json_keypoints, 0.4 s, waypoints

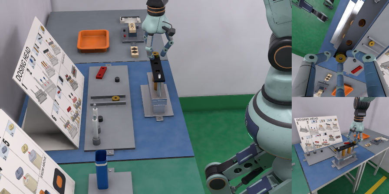R 376 -137 152, 0 0 -100, 100 3 0, 36, tips 0 -26 147, 22 13 146, -23 13 147. Camera 457 1102 811, -3 -82 -56, -100 3 1
{"arm": {"points": [376.0, -137.1, 271.6, 348.0, -137.6, 151.6, 404.0, -136.0, 151.6], "thumb": [0.0, -26.2, 147.0], "index": [22.4, 12.9, 146.3], "middle": [-22.8, 12.6, 146.6]}}

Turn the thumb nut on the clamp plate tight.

{"arm": {"points": [376.1, -137.1, 271.4, 360.0, -153.6, 151.4, 391.9, -120.0, 151.4], "thumb": [0.0, -20.2, 146.1], "index": [18.4, 10.9, 146.3], "middle": [-17.8, 10.6, 146.6]}}
